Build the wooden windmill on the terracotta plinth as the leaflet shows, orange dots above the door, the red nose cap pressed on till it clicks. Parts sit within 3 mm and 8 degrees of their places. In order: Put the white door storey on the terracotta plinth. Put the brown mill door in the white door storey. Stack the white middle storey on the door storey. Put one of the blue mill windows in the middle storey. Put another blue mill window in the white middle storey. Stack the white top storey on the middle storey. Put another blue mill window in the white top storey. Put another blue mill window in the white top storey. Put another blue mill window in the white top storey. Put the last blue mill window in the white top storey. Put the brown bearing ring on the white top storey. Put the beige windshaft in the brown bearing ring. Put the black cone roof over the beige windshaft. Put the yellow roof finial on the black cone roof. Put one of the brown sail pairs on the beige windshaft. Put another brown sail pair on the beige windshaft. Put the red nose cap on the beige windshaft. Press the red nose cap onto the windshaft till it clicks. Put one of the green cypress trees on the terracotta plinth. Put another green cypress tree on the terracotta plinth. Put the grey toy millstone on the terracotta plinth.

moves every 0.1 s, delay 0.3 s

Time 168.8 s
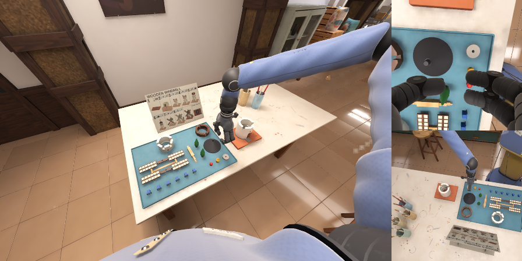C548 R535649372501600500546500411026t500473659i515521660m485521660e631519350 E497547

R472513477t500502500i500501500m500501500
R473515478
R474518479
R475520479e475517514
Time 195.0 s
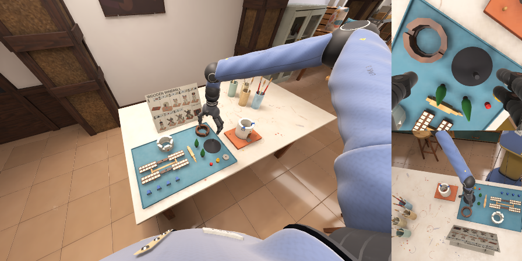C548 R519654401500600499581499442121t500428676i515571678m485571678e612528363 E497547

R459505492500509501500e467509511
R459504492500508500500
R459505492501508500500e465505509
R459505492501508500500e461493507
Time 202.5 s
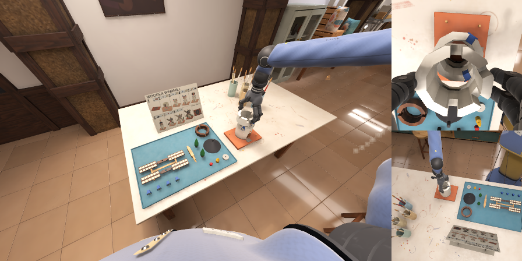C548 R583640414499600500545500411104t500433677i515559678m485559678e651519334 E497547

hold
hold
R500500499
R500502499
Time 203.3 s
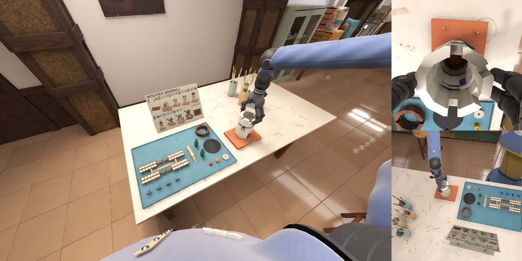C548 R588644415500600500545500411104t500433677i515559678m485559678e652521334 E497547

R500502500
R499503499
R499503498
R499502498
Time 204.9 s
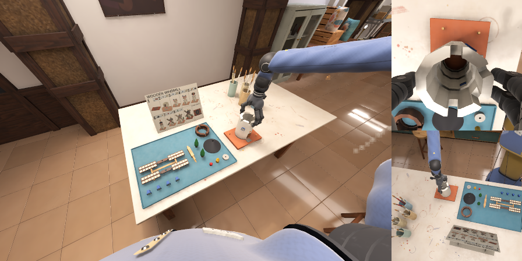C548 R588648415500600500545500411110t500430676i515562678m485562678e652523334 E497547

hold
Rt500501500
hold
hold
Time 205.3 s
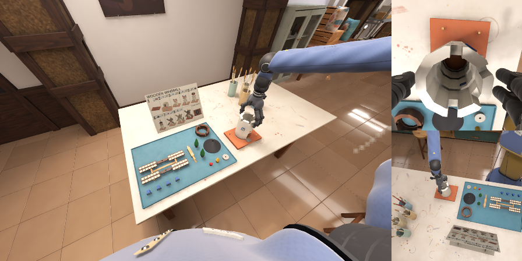C548 R588648415500600500545500411122t500426677i515571678m485571678e652523334 E497547

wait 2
R499488498
R498477498
R496472497
R493473495t500505500i500497500m500497500e497486498
R486478489t500513500i500489500m500489500e496489500
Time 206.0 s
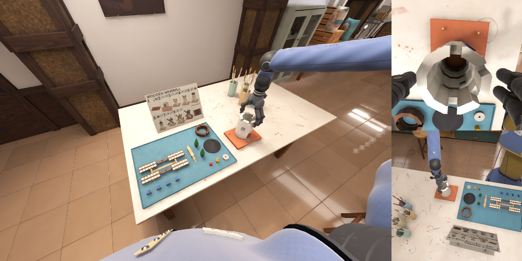C548 R588645415500600500545500411122t500427677i515571678m485571678e652522334 E497547

R477483483e497495501
R470489478t500509500i500489500m500489500e496498503
R466493475t500504500i500489500m500489500e494498505
R463496473t500503500i500489500m500489500e492498507
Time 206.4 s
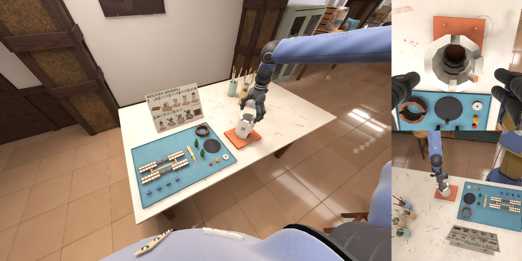C548 R585635413500600500545501411114t500431677i515568678m485568678e652516332 E497547

R463499473t500505500i500488499m500488499e491499508
R464502473t500508500i500488493m500488493
R464504473499499500500t500509500i500488488m500488488
R464506473t500509499i500487483m500487483
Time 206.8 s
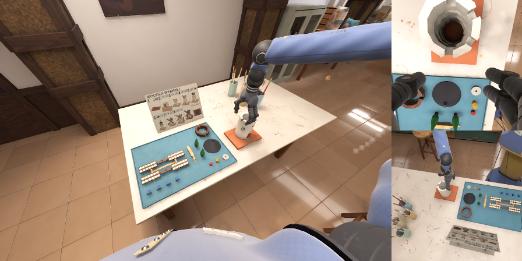C548 R569633401500600501545500411089t500441677i515552678m485552678e650514334 E497547

R465509473t500511491i500489488m500489488
R465510473t500512486i500490493m500489493e485504514
R465510474t500512484i500490498m500490498e484503514
R465512474t500511489i500494499m500494499e481507516
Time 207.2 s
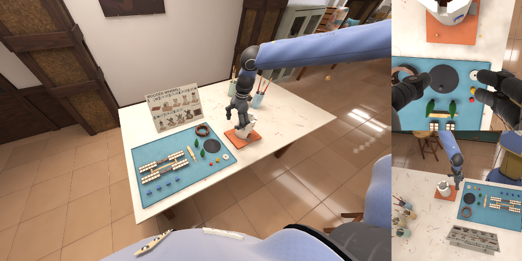C548 R554635390501600500546500411062t500451676i515536664m485536664e644514339 E497547

R466514474500500500500t500508495i500495500m500495500e480509517
R466514475t500506499i500495500m500495500e480509517
R466514474t500505500e479510517
R466515474t500505500e476512518
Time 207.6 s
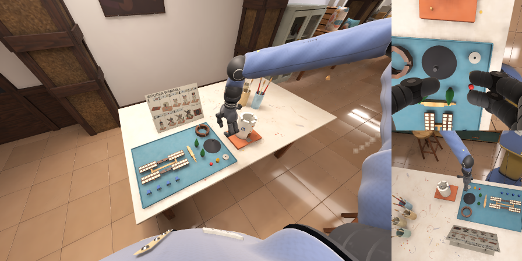C548 R539641378501600500545500411037t500466659i515526660m485526660e636516346 E497547

R466515475t500507500e474512518
R467516475t500503499i500499499m500499499e472514518
R467516475500499501500t500502500i500499500m500499500e471515517
R467517474t500501499i500498499m500498499e469516517
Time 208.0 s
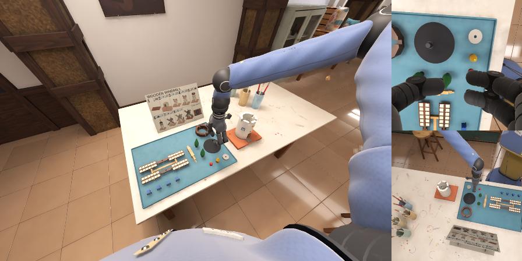C548 R525648368501600500545500411026t500473659i515521660m485521660e624519354 E497547

R467517474t500504498i500496499m500496499e467514516
R466516475t500501500i500499500m500499500e465516516
R467516475500500500500t500501501i500501501m500502501
R467517475
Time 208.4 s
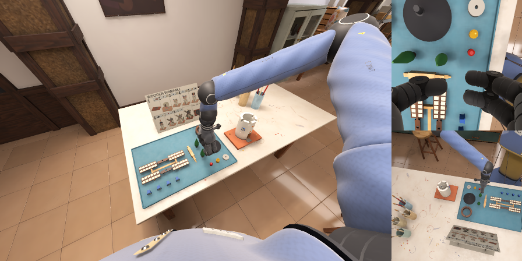C548 R511656357500600500546500411022t500476658i515520659m485520660e610525363 E497547

R467518475
R467517475i500501500m500501500
R467517474e459519509
R467518475e460517508
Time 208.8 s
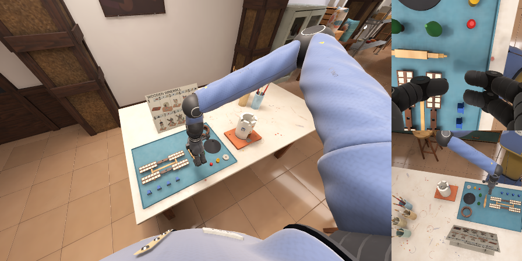C548 R497665346501600500546500411021t500477659i515520660m485521660e593532370 E497547

R468519476
R470520477
R473521478
R480518484
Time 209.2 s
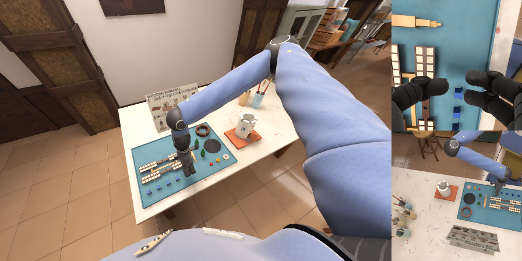C548 R485671337501600500546499411021t500477659i515521660m485521660e574539375 E497547

R487515490
R494508494
hold
hold
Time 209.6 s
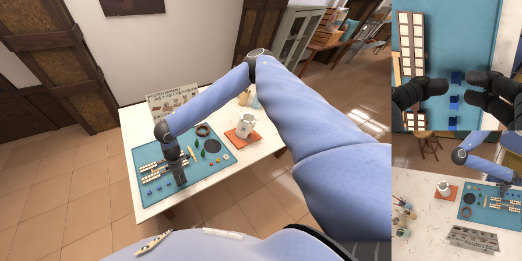C548 R473681328501600500546499411021t500477659i515521660m485521660e558548376 E497547

hold
R499506500
R499512500
R499513499
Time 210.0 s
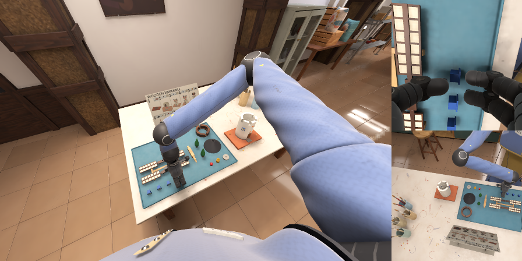C548 R472683327500600500546500411021t500477659i515521660m485521660e556551376 E497547

R499510499
R500505499
R500501499
hold
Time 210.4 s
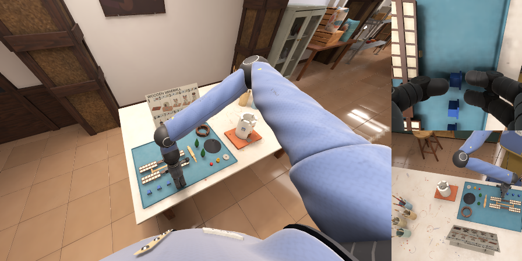C548 R472687327500600500546499411021t500477659i515521660m485521660e556554376 E497547

Rt500505500i500496500m500496500
Ri500495500m500495500
Rt500505500
Rt500504500i500495500m500495500
Rt500503500i500495500m500495500
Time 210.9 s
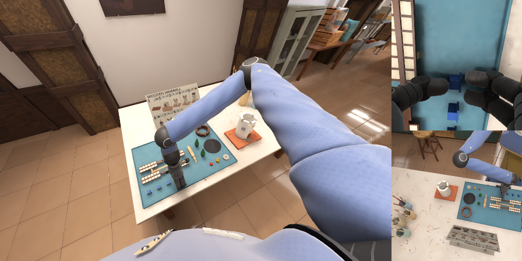C548 R472688327500600500546500411020t500478659i515520660m485521660e556556376 E497547

Rt500499499i500499499m500499499
Rt500501497i500498498m500498498
Rt500502498
Rt500504498i500497499m500498499
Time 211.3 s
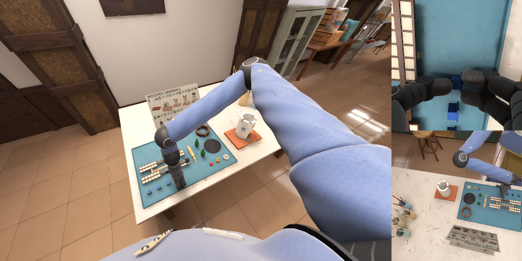C548 R472688327500600500546500411011t500482659i515516661m485516661e556556376 E497547

hold
Rt500505498m500497499
Ri500496498
Rt500505498m500496499
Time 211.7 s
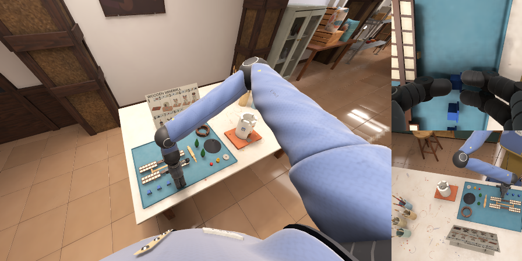C548 R472688327500600500546500411011t500482658i515515660m485515659e556556376 E497547

hold
Rt500506497i500495498
R499493499
R500480500e504484501
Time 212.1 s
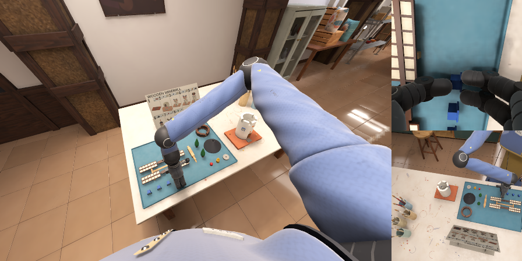C548 R472688327500600500546500411011t500482658i515515660m485516660e556556376 E497547

R506471505500498500500e514474500
R517469512500494500500
R527470519500491500500
R534472525500490500500
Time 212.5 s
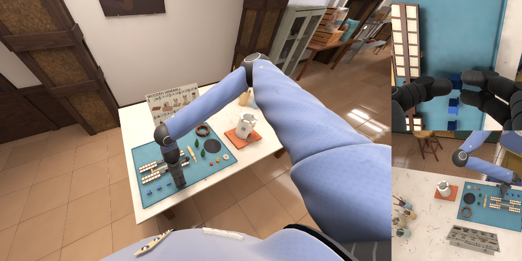C548 R473683328500600500546500411011t500482658i515515660m485516660e557552376 E497547

R538474528500489500500
R539476528499487499500e553474488
R539478529500486499500e552475486
R538478529500486499500e552478484
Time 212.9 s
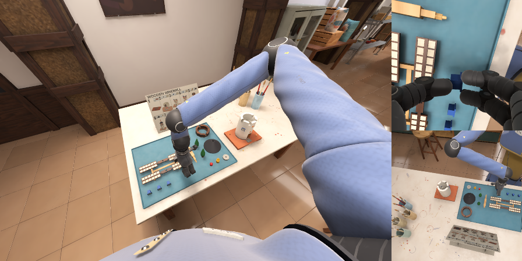C548 R485671337499600500558501418011t500482658i515515660m485516660e573540375 E497547

R539479529500485499500e551478482
R540480529500485499500
R540479529500484500500
R540480529500484500500
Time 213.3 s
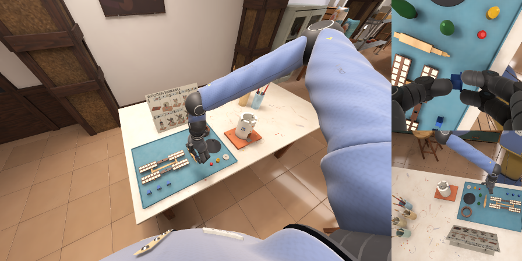C548 R503661350500600500574500433011t500482658i515515660m485516660e596528369 E497547

R540480529500484499500e540484477
R540479529500483499500e535484477
R539479530500483499500e535488477
R540481529500483499500e532489477
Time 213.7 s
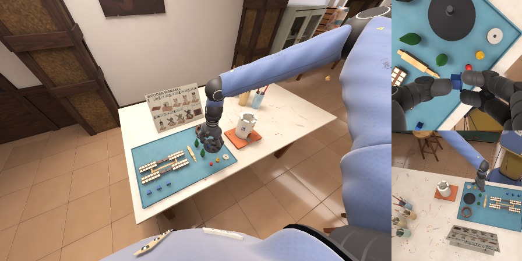C548 R520652363499600500588500452011t500482658i515515660m485516660e616521359 E497547

R540482529501483500500e529490477
R540482529501483500500e526491478
R541483530500484499500
R541483530500484499500
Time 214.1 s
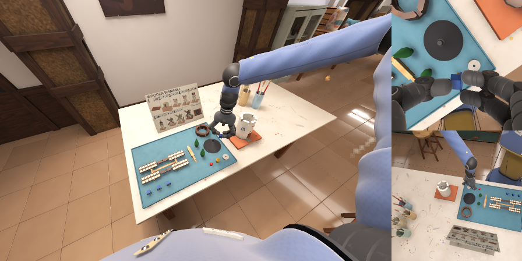C548 R536645375500600499596500474011t500482658i515515660m485516660e631515349 E497547

R541485530500484499500
R541487530501484499500e514496486
R542490530501485499500e513496487
R542491531501486499500e510498490
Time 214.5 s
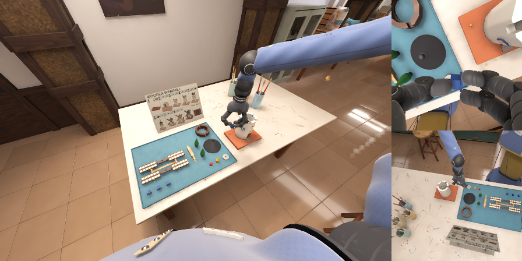C548 R557638391500600499600500502011t500482658i515515660m485516660e642511339 E497547

R542494531500487500500e508500493
R542497531500487499500
R542500530501488499500
R541503530501489499500
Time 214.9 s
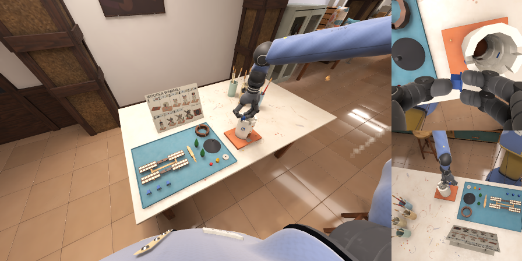C548 R575634405500600500597501524011t500482658i515515660m485516660e648509333 E497547

R534506525501491499500i500494497m500495498
R523510517501494499500
R512509509501496499500
R504504502
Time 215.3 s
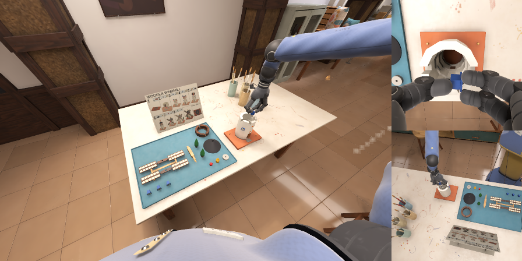C548 R594635418500600499591501541011t500482658i515515660m485516660e650510332 E497547

hold
hold
R499498499
R499499499
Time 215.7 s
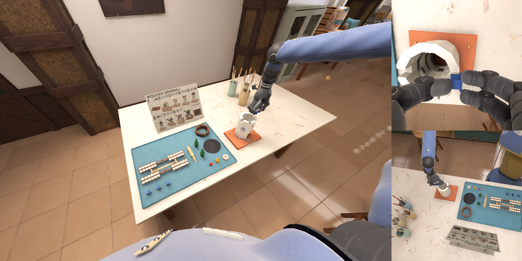C548 R599639422500600500589500546011t500482659i515515660m485515660e649512333 E497547

R499501499
R499502499
R499502499501501499500
R499502499
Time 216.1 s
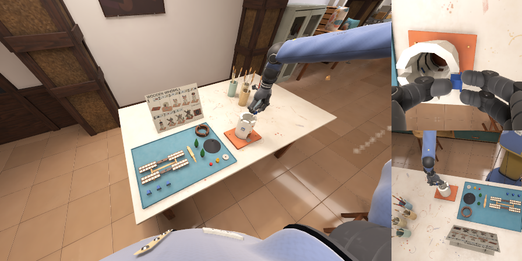C548 R599639422500600500589500545011t500482659i515515660m485515660e650512333 E497547

R499503499e496502504
R499504499
R498502499
R499502499
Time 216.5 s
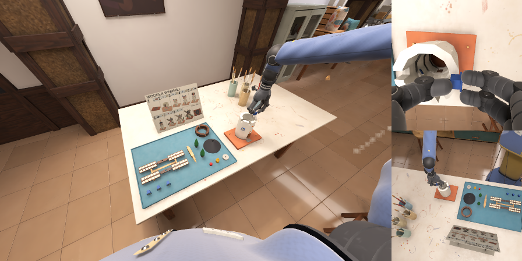C548 R599641422501600501590499545011t500482659i515515660m485515660e649513333 E497547

R499502499
R499502499
R498502498
R498502498
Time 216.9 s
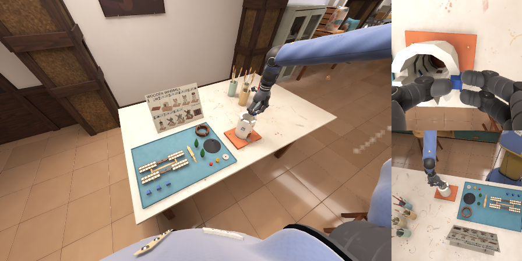C548 R599642422501600501589499545011t500482659i515515660m485515660e649513334 E497547

R499503499e501510503
R499503499e502513503
R500504498e503516503
R500503499500500500500e502514503
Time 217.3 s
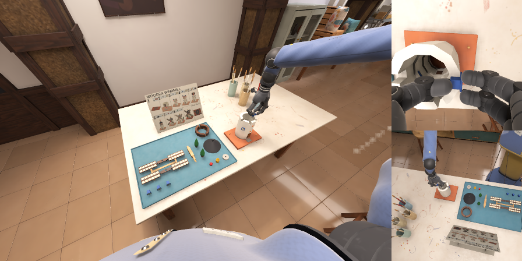C548 R599644422501600501589499545011t500482659i515515660m485515660e649514334 E497547

R500503499
R499501499
hold
hold
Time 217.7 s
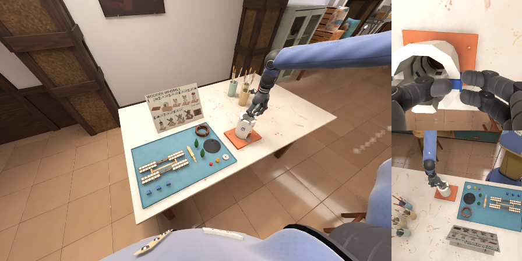C548 R599646422501600500589499545011t500482659i515515660m485515660e650518334 E497547

hold
R499499499t500503499i500497499m500498499
Rt500499500i500499500m500499500
Rt500498500i500502500m500502500
Rt500497500i500503500m500503500
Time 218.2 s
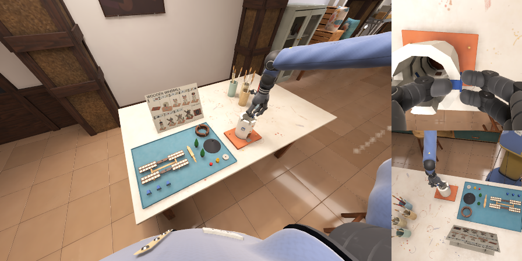C548 R599647422501600500589499545011t500482659i515515660m485515660e651519334 E497547

Rt500496500i500505500m500505500
Rt500498500
hold
hold
hold
